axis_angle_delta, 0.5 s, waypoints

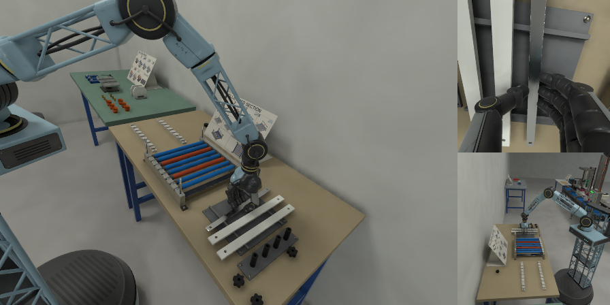R 505 -611 879, 0 0 -100, 29 96 0, 16, tips 0 -21 175, 30 18 178, 0 18 178, -30 18 178. Base. Camera -107 -816 1519, 76 37 -53, 49 -87 10

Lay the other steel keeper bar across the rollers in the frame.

position: 0.0 0.1 2.7; rotation: 0.99 0.08 0.13 0.2; gripper: 0.1; thumb: 0.0 1.4 -0.6; index: 0.0 -0.7 -0.2; middle: 0.0 -0.7 -0.2; ring: 0.0 -0.7 -0.2
base: 0.0 0.0 0.0
